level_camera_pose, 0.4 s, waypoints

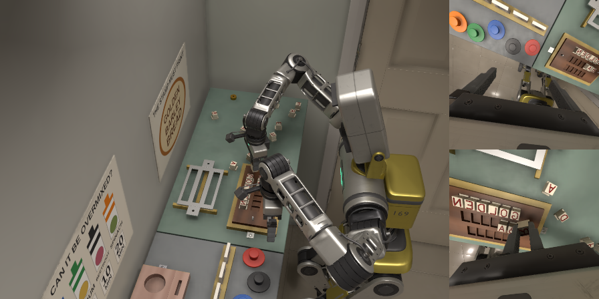R 83 1301 1205, 0 100 0, -26 0 97, 19. L 107 1139 848, 0 100 0, 4 0 100, 110. Base. Camera 1382, -1 71 70, 100 2 0
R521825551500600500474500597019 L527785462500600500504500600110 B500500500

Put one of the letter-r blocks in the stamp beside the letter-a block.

R523825539500600500419500559000
